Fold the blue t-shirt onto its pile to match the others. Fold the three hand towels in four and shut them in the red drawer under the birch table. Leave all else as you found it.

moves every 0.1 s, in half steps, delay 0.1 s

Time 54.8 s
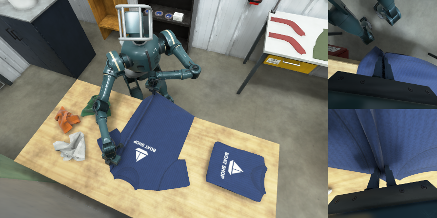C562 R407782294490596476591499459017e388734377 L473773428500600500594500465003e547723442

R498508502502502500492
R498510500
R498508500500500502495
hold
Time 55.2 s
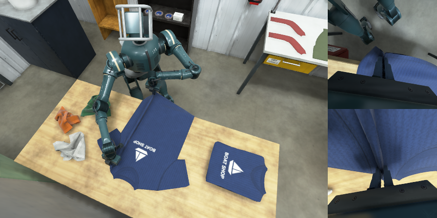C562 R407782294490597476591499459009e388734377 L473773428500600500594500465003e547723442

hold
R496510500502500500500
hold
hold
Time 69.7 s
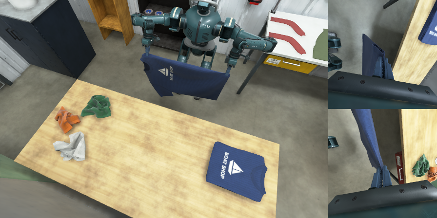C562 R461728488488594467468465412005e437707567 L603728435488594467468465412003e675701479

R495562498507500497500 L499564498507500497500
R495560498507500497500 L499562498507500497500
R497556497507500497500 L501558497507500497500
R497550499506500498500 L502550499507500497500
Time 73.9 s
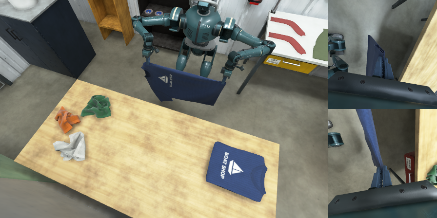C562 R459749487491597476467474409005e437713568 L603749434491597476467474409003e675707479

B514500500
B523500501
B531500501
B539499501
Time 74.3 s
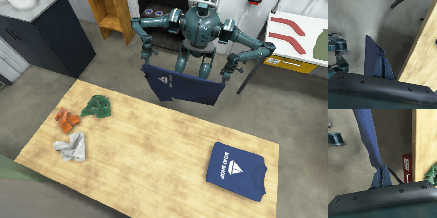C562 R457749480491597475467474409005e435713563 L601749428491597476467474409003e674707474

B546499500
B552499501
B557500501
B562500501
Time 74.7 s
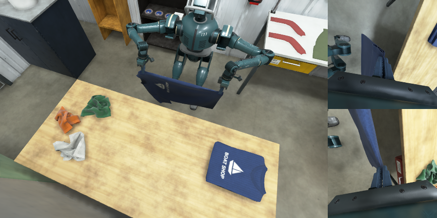C562 R450749461491597475467474409005e428713545 L594749409491597476467474409003e667707457

B567500501
B570499501
B571499501
B572500501
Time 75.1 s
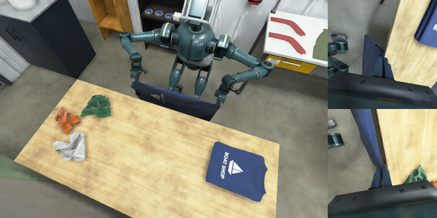C562 R440749434491597476468474409005e418713519 L584749382491597476467474409003e657707431

B573500502
L501502497 B571500502
B570499501
B567499501
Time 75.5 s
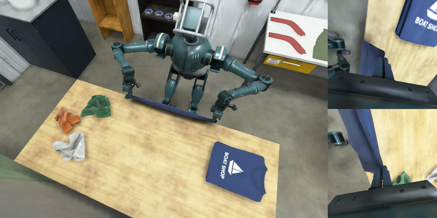C562 R430749405491597476468474409005e408713489 L574749354491597476468474409003e647707403

B563499501
B559500501
B554500501
B547500501
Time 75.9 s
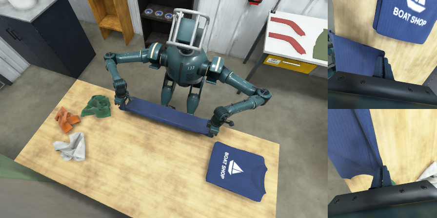C562 R421749380492597476468474409005e398713463 L565749329492597476468474409003e638707378

B539500501
B532500500
B525499500
B517499500
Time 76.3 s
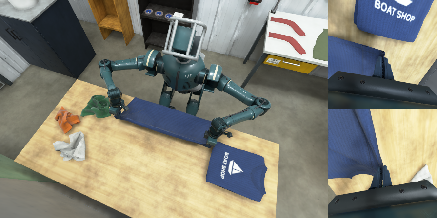C562 R415749365491597476468474409005e392713447 L560749314492597476468474409003e632707361

B508500501
hold
hold
hold
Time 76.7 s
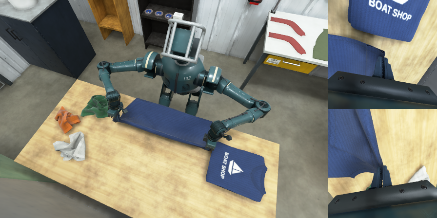C562 R415749361491597475469474409005e391713442 L559749311492597476468474409003e630707357

hold
hold
hold
hold
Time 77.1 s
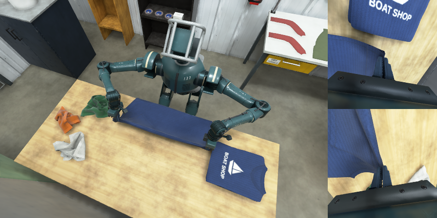C562 R414749362491597475469474409005e391713442 L559749311492597476468474409003e631707357

hold
hold
hold
hold
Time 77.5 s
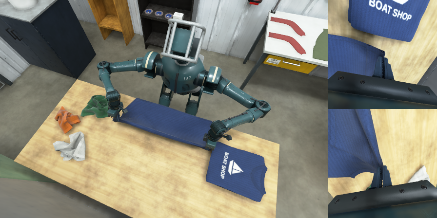C562 R414749362492597475468474409005e391713442 L559749311492597476468474409003e631707357

hold
hold
hold
hold
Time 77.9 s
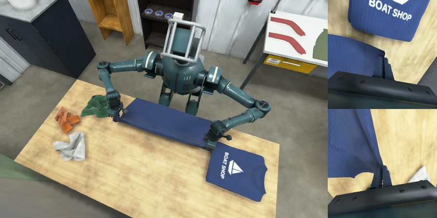C562 R414749362492597475468474409005e391713442 L559749311492597476468474409003e630707357

hold
hold
hold
hold
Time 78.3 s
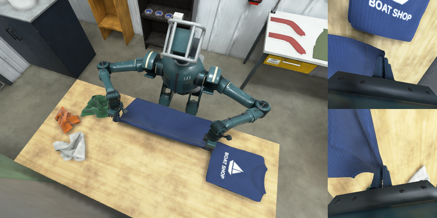C562 R414749362492597475469474409005e391713442 L559749311492597476468474409003e630707357

hold
R499504496 L499504496
R497510492 L497510491
R493516488 L492516484
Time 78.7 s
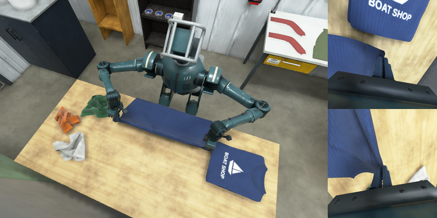C562 R414749361491597475468474409005e391713442 L559749311492597476468474409003e630707357

R491520482502500499500 L490520478502500499500
R489524476 L488524472
R489528474502502499500 L487526469502502499500
R486528473502502499500 L488528468
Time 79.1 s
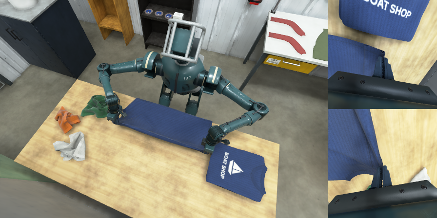C562 R412754357492597477468475408005e391714439 L557754306492597477468475408003e628708354

R488528472 L488526466
R488528472 L486526467502500499500
R487526471503500501500 L486526467
R487526471 L486528467
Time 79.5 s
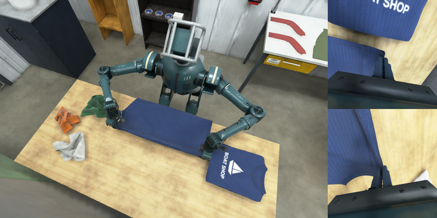C562 R410760351492597478468476408005e392716435 L554759299492597478467477408003e623710350

R487526471502502499500 L488526466502502499500
R487526469502502499500 L488524466
R486524467 L486524467
R487524469 L485526465502500499500
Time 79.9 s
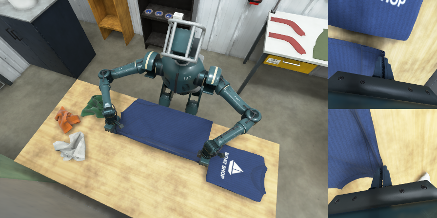C562 R407765344493598480467479408005e393718429 L551765292492598480466478408003e617712346

R487524469502502499500 L487524464
R488524466 L488524466502500499500e470502483
R488522466504500499500 L488522466502500499500
R486522467 L485520465501500497500
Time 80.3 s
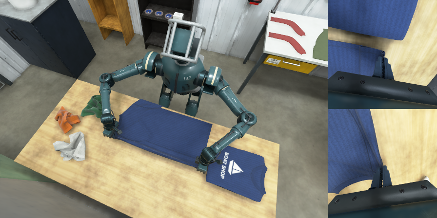C562 R405770337493598481466480408005e396720422 L549771284493598481466480408003e611713343

R486522467503500501500 L485522465503500497500
R487522464503500501500 L486522462
R487522464504500499500 L487522464504500499500
R486520462504500499500 L487522464
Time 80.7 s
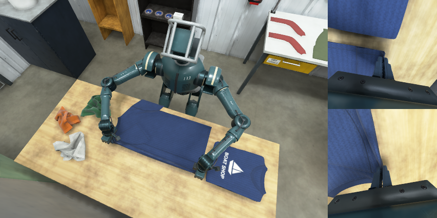C562 R402775330494598484466483408005e399722415 L546775277494598484466483408003e603715339

R485520463 L487520464502500499500
R488518466503500501500 L488518466502500499500
R489516470 L489516470502500499500
R491510476 L492512477502500499500
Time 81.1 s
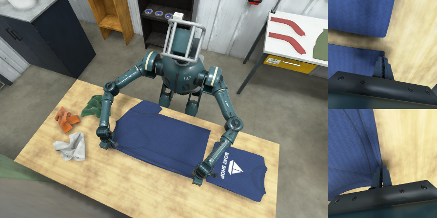C562 R399779323495599486466485407005e405723406 L543779270494599486466485407003e593718336

R492506484500500500500 L495508485
R497504492
hold
hold
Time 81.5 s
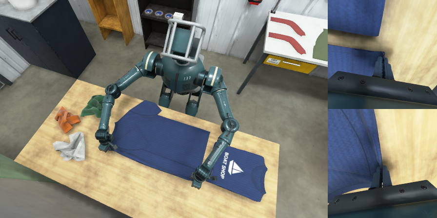C562 R398780320495599486466485407005e408724402 L542781267495599487466486407003e588719335

hold
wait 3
R498500494500500500510 L498500494500500500510
R495500491500500500521 L496500489499500498521
R495498487 L495498487497500499500
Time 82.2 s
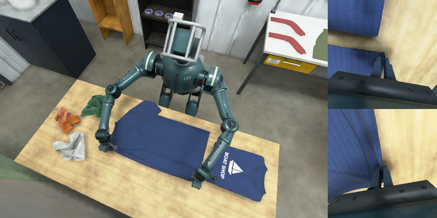C562 R398781319495599486466485407012e408724402 L542781266495599486466485407014e587719335

R496496489498500501521 L496496489498500501519
R496496489 L496496489498500501500
R494498489498502501517 L496498489498500501517
R496498489 L495498487
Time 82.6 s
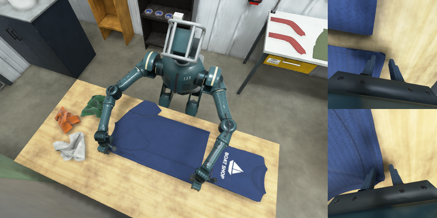C562 R397780317495599486466485407042e410723399 L541780264495599485466484407041e584719335

R497496491498500501500 L496498489498500501500
R497498492
R499500496498500501500
hold
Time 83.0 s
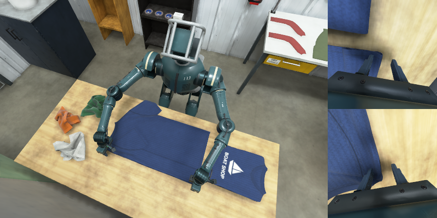C562 R396780315494599485466484408051e412723398 L540780262494599484466483407050e582719335

hold
hold
R500490500 L499488498498500501500
R499478498498500501500 L499476496
R497462497 L499462496496500501500
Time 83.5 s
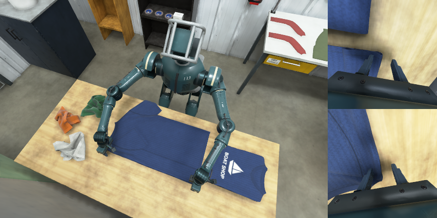C562 R396779315494599484466483408051e412723398 L540779262494599484466483408050e582719335

R497452497496500501500 L499454496
R497446497 L501446496496500501500e508470499
R498448501 L501446497e508470499
R498454507502500499500 L504452505502500499500e505472502
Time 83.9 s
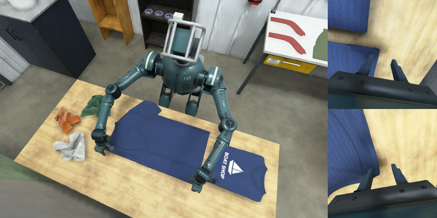C562 R396770314493598482466481408051e410719399 L540770261493598482466480408050e584714335

R501460515506500500500 L509462514508500497500
R503462526510500498500 L514462522509500497500
R507462538511500496500 L520462533511500496500
R508466550511500494500 L526466544511500496500
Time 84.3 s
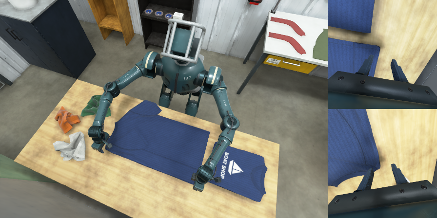C562 R396761317494599485466484407051e409714399 L542761264495599485466484407050e585709335

R511470560511500494500 L530470553511500496500
R514476569511500496500 L535474562511500496500
R516478575511500496500 L539476567509500497500
R514484576509502497500 L539484567509500497500e562492520
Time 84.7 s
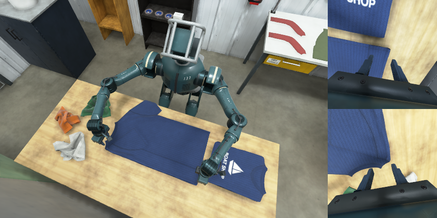C562 R398754330497600493466492406051e403712407 L548754274498600493465492406050e595706337

R514490569509502497500 L535490562509500497500e554492521
R512496557508500497500 L528496549508500497500e540496516
R508498540505500496500 L521498535506500498500e531498514
R504500522 L511500519
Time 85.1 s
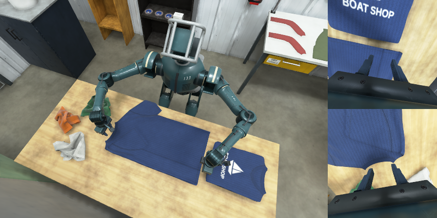C562 R401751344499600499465498406051e397712418 L555751287500600498465498406050e607705341

hold
hold
hold
hold
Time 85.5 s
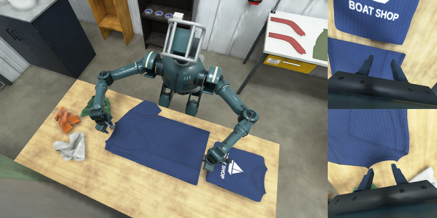C562 R402751347500600500465500406051e396712420 L556751289500600499465499406050e609705342

L500502500
Re500490500 Le499496498
R500502500
Re499482503 Le502484499
Re499480503 Le502478499
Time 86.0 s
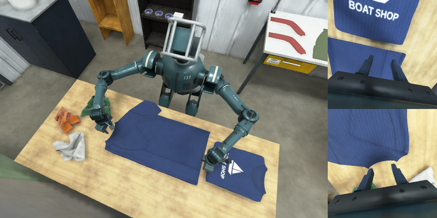C562 R402751347500600500465500406051e396711420 L556751289500600499465500406050e609704342

Re499474503 Le502474499
Re499476503 Le502478499
R500502500e499474503 Le502476499
Re499474503 Le501474497
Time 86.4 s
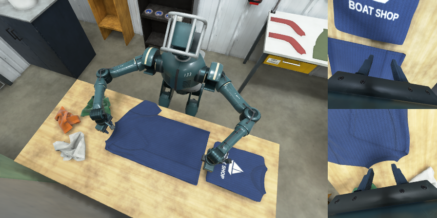C562 R402752347500600500465500406051e396706421 L556751289500600499465500406050e610699342

Re499474503 Le501472497
R500500500500498500500e501474502 Le500474500
Re501476502 Le500478500
Re501478502 Le497480499
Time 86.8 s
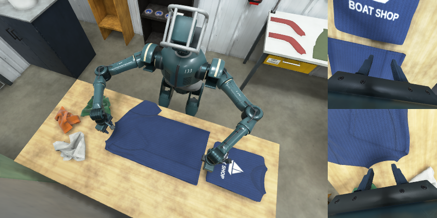C562 R401751347500600500465500406051e396701421 L556751289500600500465500406050e610694342

R500500500e501482502 L500500500e497482499
R500498500e500486500 Le498486501
Re500490500 L500498500e500490500
hold
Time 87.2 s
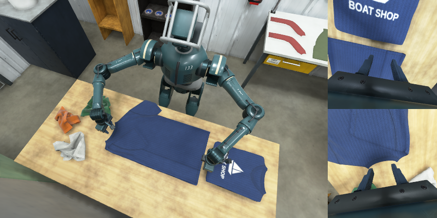C562 R402751347500600500466500406051e396697421 L556751289500600499465500406050e610690342

hold
hold
hold
R508500510 L501500508
